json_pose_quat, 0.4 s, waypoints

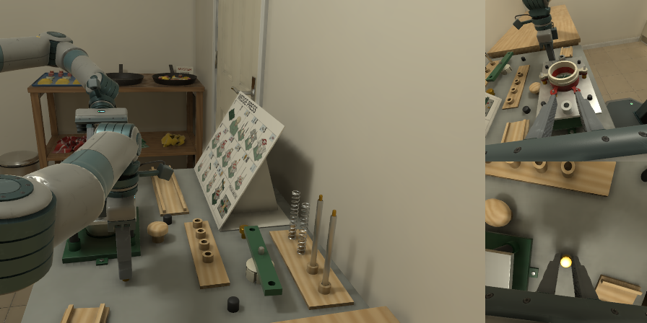R 510 -190 829, 0 0 -100, 1 -100 0, 24. L 460 99 941, 0 -82 -57, -100 1 0, 40. Base. Camera 536 -932 1326, 25 90 -35, 97 -25 4
{"right": {"position": [0.510, -0.190, 0.829], "rotation": [0.002, -1.000, -0.007, 0.000], "gripper": 0.024}, "left": {"position": [0.460, 0.099, 0.941], "rotation": [0.327, 0.624, -0.630, 0.327], "gripper": 0.040}, "base": [0.000, 0.000, 0.000]}

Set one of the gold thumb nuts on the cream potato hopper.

{"right": {"position": [0.511, -0.173, 0.895], "rotation": [0.003, -0.995, -0.104, 0.000], "gripper": 0.016}, "left": {"position": [0.463, 0.100, 0.917]}}
